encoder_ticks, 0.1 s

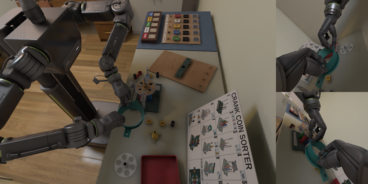R joints 109 94 -124 120 121 -28 -47, 439 -293 969, 23 26 -94, 63 70 34, 0, tips 12 32 104, 20 43 105, 1 43 105, -9 36 47, -18 35 43. L joints 97 1 -111 105 28 -49 91, 442 -205 968, 23 -24 -94, -64 70 -33, 0, tips 13 -32 104, 22 -42 105, 4 -44 105, -8 -36 47, -18 -35 42. Torso joints 722. Base. Camera 629 -543 1556, -19 57 -80, 98 19 -10
3287,3113,643,3411,3421,1728,1510,0,12,32,104,20,43,105,1,43,105,-9,36,47,-18,35,43,3153,2056,789,3238,2366,1485,3082,0,13,-32,104,22,-42,105,4,-44,105,-8,-36,47,-18,-35,42,722,0,0,2048

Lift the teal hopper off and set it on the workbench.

3238,3081,560,3344,3613,1802,1250,0,14,54,94,17,33,100,5,33,99,-9,36,47,-18,34,43,3027,2021,776,3165,2264,1477,3073,0,16,-56,94,16,-29,99,4,-36,99,-8,-35,47,-18,-35,42,722,0,0,2048
